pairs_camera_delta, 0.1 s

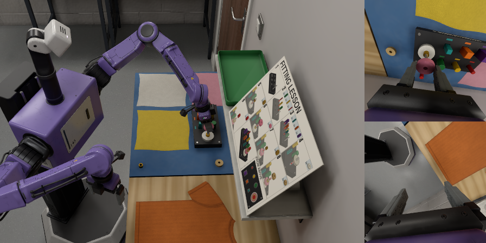R -255 251 1259, -2 66 75, 92 30 -23, 94. L 121 16 1656, 26 62 74, -5 -75 66, 45. Base. Camera 1367, 2 -66 -75

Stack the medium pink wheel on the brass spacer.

L: position x=+0 y=+4 z=+5 rotation rx=-0.1 ry=+0.0 rz=+0.0 grip=-10
